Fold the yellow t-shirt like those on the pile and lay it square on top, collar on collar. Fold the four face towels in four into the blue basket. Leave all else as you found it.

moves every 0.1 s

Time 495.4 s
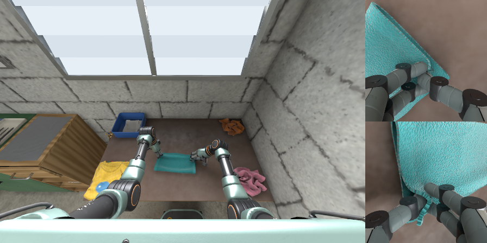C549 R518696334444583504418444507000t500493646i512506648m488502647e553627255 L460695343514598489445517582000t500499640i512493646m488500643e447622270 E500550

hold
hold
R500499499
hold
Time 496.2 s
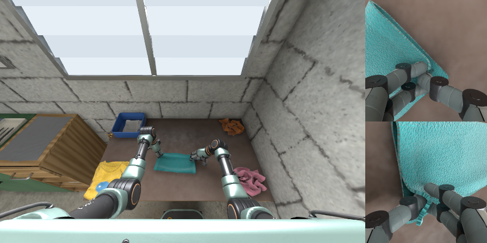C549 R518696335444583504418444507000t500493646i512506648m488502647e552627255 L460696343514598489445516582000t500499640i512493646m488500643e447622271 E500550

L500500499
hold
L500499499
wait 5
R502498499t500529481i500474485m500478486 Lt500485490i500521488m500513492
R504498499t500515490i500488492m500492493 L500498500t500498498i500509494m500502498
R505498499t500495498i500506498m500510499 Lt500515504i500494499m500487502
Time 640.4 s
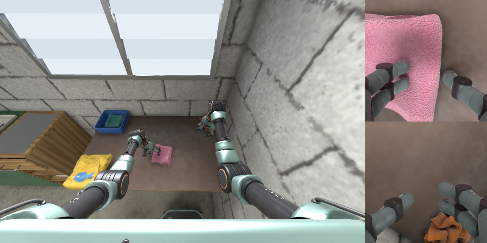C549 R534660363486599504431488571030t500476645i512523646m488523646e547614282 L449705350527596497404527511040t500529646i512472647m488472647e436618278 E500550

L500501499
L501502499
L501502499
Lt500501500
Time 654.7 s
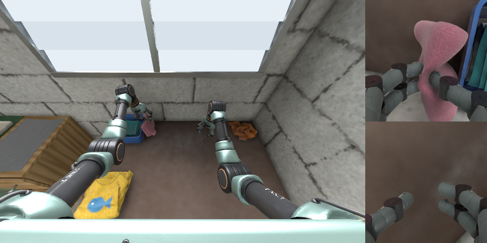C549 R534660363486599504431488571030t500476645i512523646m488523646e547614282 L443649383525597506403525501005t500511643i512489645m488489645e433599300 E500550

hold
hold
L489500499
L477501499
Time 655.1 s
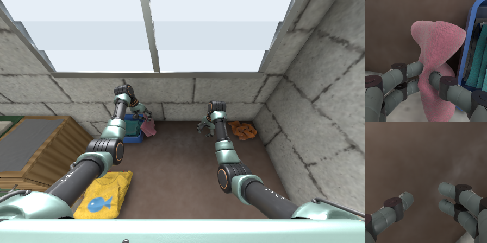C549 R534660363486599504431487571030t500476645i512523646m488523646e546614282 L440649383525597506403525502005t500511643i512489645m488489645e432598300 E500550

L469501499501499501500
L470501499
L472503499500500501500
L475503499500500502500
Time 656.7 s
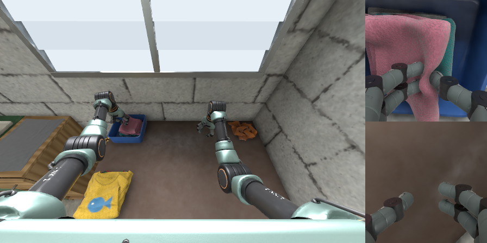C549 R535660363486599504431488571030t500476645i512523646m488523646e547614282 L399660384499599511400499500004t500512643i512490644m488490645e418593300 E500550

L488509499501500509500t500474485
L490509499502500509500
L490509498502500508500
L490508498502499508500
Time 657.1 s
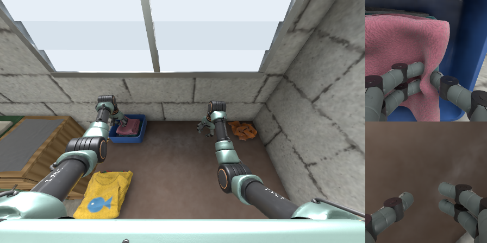C549 R535660363486599504431488571030t500476645i512523646m488523646e547614282 L394664384489599513401489500004t500512644i512490644m488491644e418595299 E500550

L494505498t500473484
L499501498i500520491
hold
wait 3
L500497498
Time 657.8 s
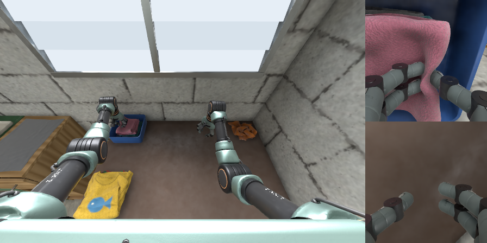C549 R535660363486599504431488571030t500476645i512523646m488523646e547614282 L393665384486598514401486499004t500512644i512491644m488491644e419595299 E500550

hold
hold
hold
L503500498
L505503498
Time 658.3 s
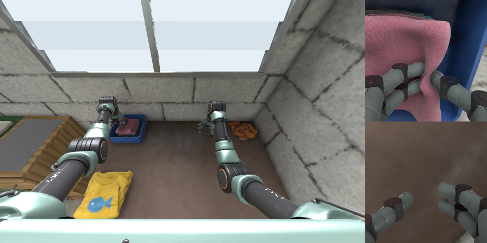C549 R535660363486599504431488571030t500476645i512523646m488523646e547614282 L393665384486598514401486499004t500512644i512491644m488491644e419595299 E500550

L507504498
L507504498
hold
hold
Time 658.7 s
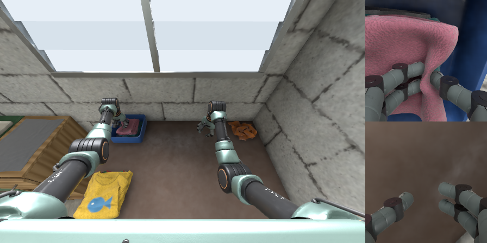C549 R535660363486599504431488571030t500476645i512523646m488523646e547614282 L395667384486598514401486499004t500512644i512491644m488491644e420596299 E500550

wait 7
L500498498t500475486i500517492m500517492
L500498498500501500500t500487494i500507497m500507497
L499498498t500504500i500493501m500493501
L499497498t500511502i500487502m500487502
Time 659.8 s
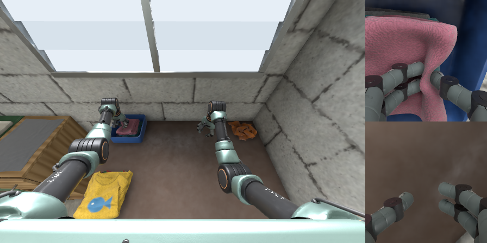C549 R535660363486599504431488571030t500476645i512523646m488523646e547614282 L395667384486598514401486500007t500513644i512489645m488489645e420596299 E500550

L499497498t500513502i500486502m500487502
L499497498t500512501m500490501
Lt500504501i500496501m500496501
L499498498t500499500m500499500
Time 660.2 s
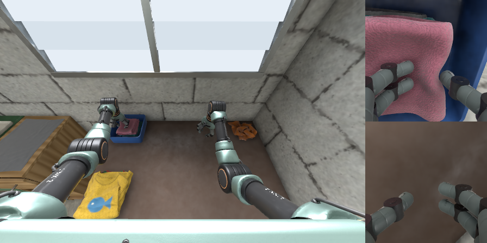C549 R535660363486599504431488571030t500476645i512523646m488523646e547614282 L394666384486598514401486500032t500526646i512477647m488477647e419596299 E500550

Lt500499500
Lt500495498i500504499m500504499
L501498498t500493498i500506499m500506499
Lt500495499i500505499m500505499
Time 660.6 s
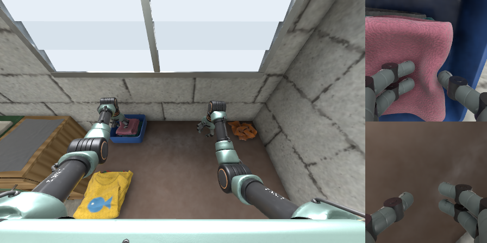C549 R535660363486599504431488571030t500476645i512523646m488523646e547614282 L394666384486598514401486500025t500522645i512479646m488479646e419596299 E500550

Lt500498500i500502500m500502500
Li500501500m500501500
L501497498
L501491498
L500484497499500499500t500501500
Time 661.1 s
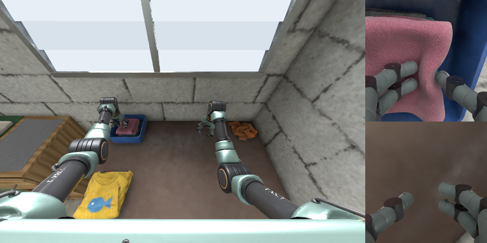C549 R535660363486599504431488571030t500476645i512523646m488523646e547614282 L394665384486598514401486500021t500519645i512482646m488482646e419596298 E500550

L500480497499500498500
L502478497499500497500t500504501i500496501m500496501
L508474493498500494500
L513469489497500490500
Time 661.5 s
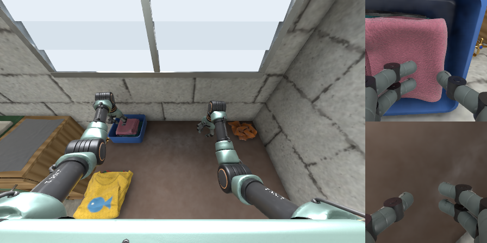C549 R535660363486599504431488571030t500476645i512523646m488523646e547614282 L395657383491599512400491500025t500522645i512480647m488480646e417596298 E500550

L516466487497500488500i500498500m500498500
L516468487497500489500
L511478491497500492500
hold
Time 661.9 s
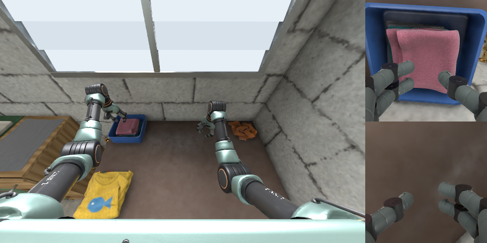C549 R535660363486599504431488571030t500476645i512523646m488523646e547614282 L401645379506600508400506500028t500523645i512478647m488478647e414596296 E500550

hold
L501499499
hold
hold
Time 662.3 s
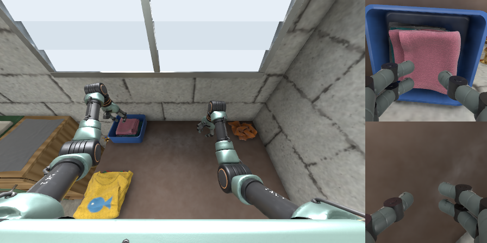C549 R535660363486599504431488571030t500476645i512523646m488523646e547614282 L401645378507600507400507500028t500523645i512478647m488478647e414596296 E500550

R510500499502499499500t500498500i500502500m500502500 L508501497501495496500i500501500
R519501500503498499500 L516504497501490493500t500496499i500504499m500503499
R524502500504497499500 L520505496501488491500t500498500i500502500m500502500
R524502500504497498500 L521504496501488490500t500494498i500504499m500504499
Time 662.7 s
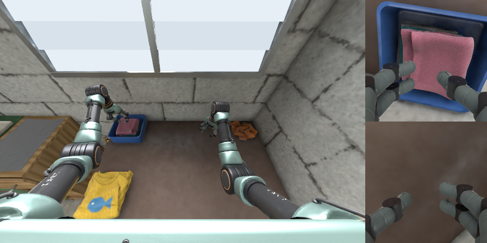C549 R540661364487599507429486569033t500474645i512524646m488524646e551616280 L406646378514599509402515490024t500521645i512480646m488479646e414598295 E500550

R524502499504497498500 L520503495500487490500t500500501i500500501m500501500
R523500499504497498500 L519503495499487489500
R523500499504497498500 L519502495499488489500t500502501i500499500m500499501
R522500500504497498500 L518502495499488489500
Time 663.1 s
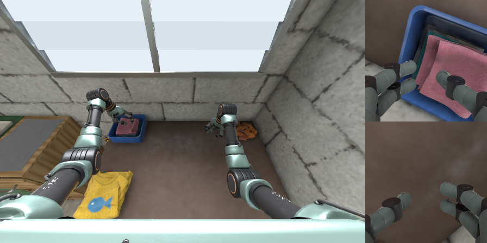C549 R551662364490599513425484565034t500474645i512525646m488525646e558618277 L415648376528595512410531470024t500521646i512480647m488480646e413603291 E500550

R523500499504497498500 L519501494498488489500
R523500498503497497500 L519501494497488489500
R522500498503497497500 L519500494497488489500
R522500499504496497500 L519501493496488489500
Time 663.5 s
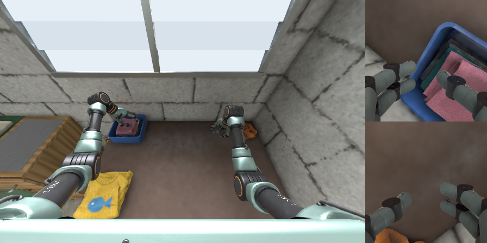C549 R559662364493598517422484561034t500474645i512525646m488525646e562619276 L422649375539591514420541455024t500521646i512480646m488480647e413605288 E500550

R522500498504496498500 L518500493496488489500
R522499498504496497500 L518500492495488489500
R522499498503496497500 L517499492495488488500
R521499497503496497500 L517500492494489488500
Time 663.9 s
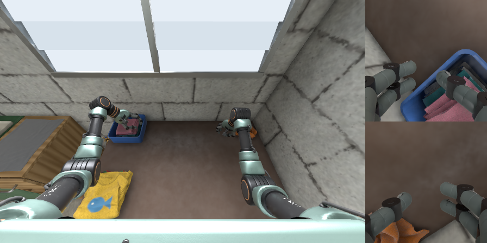C549 R568662364496598521418484556034t500474645i512525646m488525646e568620273 L429649372550585516437549440024t500521646i512480646m488480647e412608284 E500550

R521499497504496497500 L517499492494489488500
R520499497504496497500 L517499492493489489500
R520499497503496496500 L516498492493490489500
R520499497503496496500 L516498492493490488500
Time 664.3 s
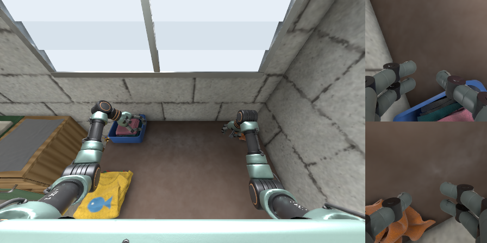C549 R577662363499597526414486550034t500474645i512525646m488525646e575621269 L437649369561577516456551426024t500521646i512480646m488480647e412611281 E500550

R519499497503495496500 L515499491492490488500
R520499497503495496500 L515499490491490488500
R519499497503495497500 L515497491491490488500
R519499497503496497500 L515497490491490488500
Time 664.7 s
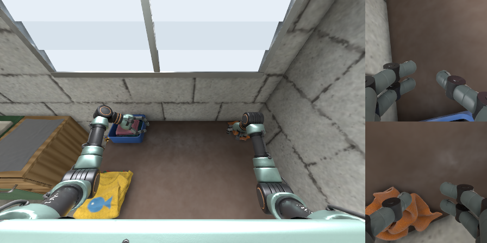C549 R585662362502595530411488543034t500474645i512525646m488525646e581621266 L443648366571568517476547415024t500521646i512480646m488480647e412613277 E500550

R518499497504495496500 L514497490491491488500
R517499497504495496500 L513497490490491488500
R517499496503495496500 L512497490489492487500
R517498497503495496500 L512497490489492487500
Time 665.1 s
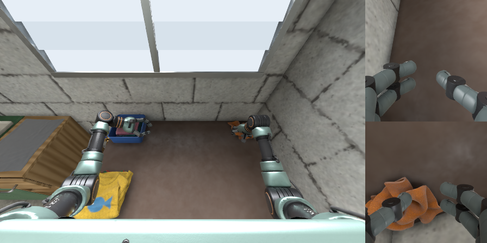C549 R592662361505594535407491536034t500474645i512525646m488525646e586620262 L449647362580557518495536407024t500521646i512480646m488480647e412616273 E500550

R517498497503495495500 L512497490489492488500
R516498496503495495500 L512496489488492488500
R515498496502494496500 L511495489488493487500
R515498496502494496500 L511495489488493487500
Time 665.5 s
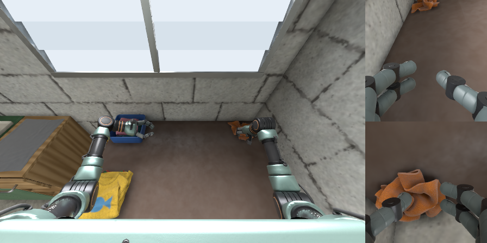C549 R599661360508592539404496529034t500474645i512525646m488525646e591619259 L454646358587546518511519402024t500521646i512480646m488480647e412618268 E500550

R515498497503494496500 L510495490487493487500
R513497497503495496500 L509496490488494488500
R508498497501497497500 L505497493492497493500
L502498496497499497500
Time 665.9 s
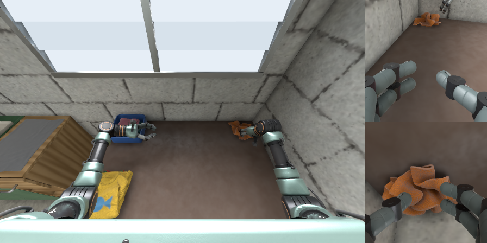C549 R604661360510590542402501522034t500474645i512525646m488525646e596618256 L457644355592535519520500402024t500521646i512480646m488480647e412620265 E500550

hold
hold
hold
hold
L499499499
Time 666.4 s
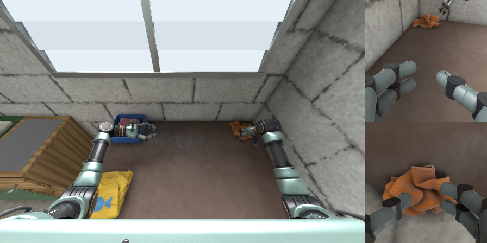C549 R604661360510590542402501522034t500474645i512525646m488525646e596618256 L458644355592534519520500402024t500521646i512480646m488480647e412620264 E500550

R499499499 L499500500
R499499500
hold
hold
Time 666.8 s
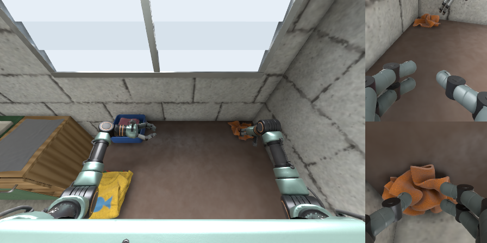C549 R604661360510590542402501522034t500474645i512525646m488525646e595618256 L457644355592534519520500402024t500521646i512480646m488480647e412620265 E500550

hold
R502501499499506503500t500502500i500499500m500499500
R504504499497512506500t500508498i500494499m500494499
R504506500496515508500t500502500i500498500m500498500
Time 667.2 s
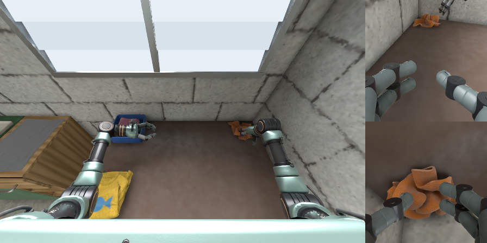C549 R605663360509592537406495535026t500478644i512522646m488522646e595618259 L457644355592534519520500402024t500521646i512480646m488480647e412620265 E500550

R504506500496516508500t500509497i500492498m500492498
R505505499497516508500t500498501i500501500m500501500
R505505499497516508500
R506505499496516508500i500503501
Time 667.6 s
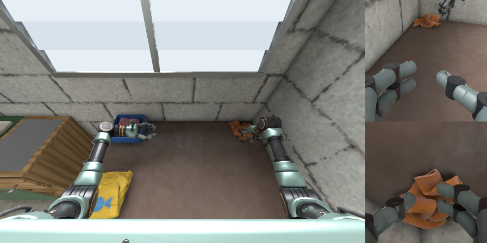C549 R607665360507595532416488553026t500478645i512521646m488521646e595616262 L457644355592534519520500402024t500521646i512480646m488480647e412620265 E500550

R505506499496516508500i500502501m500502501
R505505500496516508500
R505505500496515507500
R505505500496515507500
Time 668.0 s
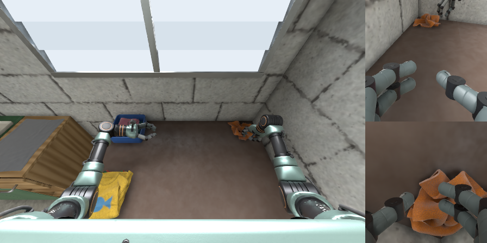C549 R609668360503597525432483571029t500477645i512523647m488523647e595614266 L457644355592534519520500402024t500521646i512480646m488480647e412620265 E500550

R505506499497516508500
R505505499497516508500
R505505499496516508500
R505505500496516508500
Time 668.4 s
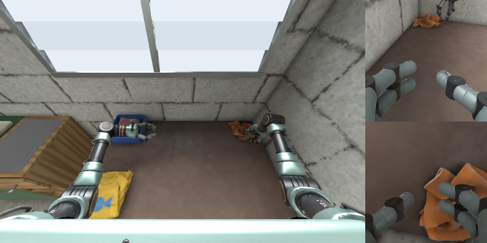C549 R611671360496598520453481586029t500477645i512523647m488523647e596612270 L457644355592534519520500402024t500521646i512480646m488480647e412620265 E500550

R505505499497515507500
R503503499498509504500
hold
hold
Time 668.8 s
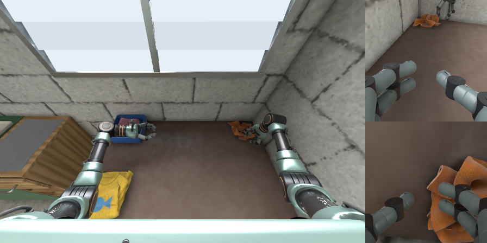C549 R612672360493598518463481591029t500477645i512523647m488523647e597610272 L457644355592534519520500402024t500521646i512480646m488480647e412620265 E500550

R500498499
R500500499m500499500
R500505501502500500500t500504499i500497499m500497499
R499510503503500501500t500499500i500499500m500499500
R498514503503500502500t500500501
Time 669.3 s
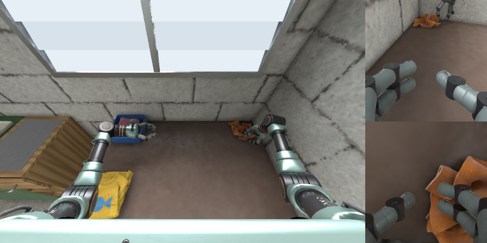C549 R612674361493598520463479591026t500478645i512521646m488521646e596611272 L457644355592534519520500402024t500521646i512480646m488480647e412620265 E500550

R498513503503500501500
R498511502
R498508502501500500500
R499506502t500500499
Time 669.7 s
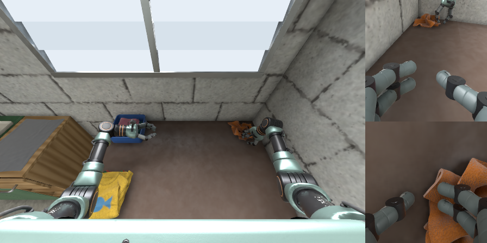C549 R611679362491597522464476590028t500477646i512522647m488522647e595611273 L457644355592534519520500402024t500521646i512480646m488480647e412620265 E500550

R499506502
hold
hold
hold
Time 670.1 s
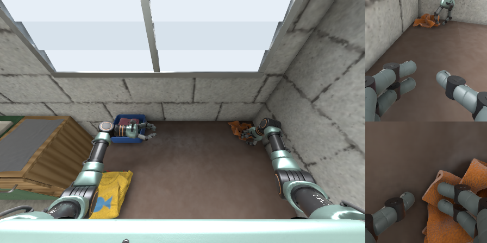C549 R611681363491597522464476590028t500477645i512522647m488522647e594611275 L457644355592534519520500402024t500521646i512480646m488480647e412620265 E500550

R501499499505500502500
R501498498510500504500
R501498497512500505500
R500499497512500505500t500503501i500496500m500496500
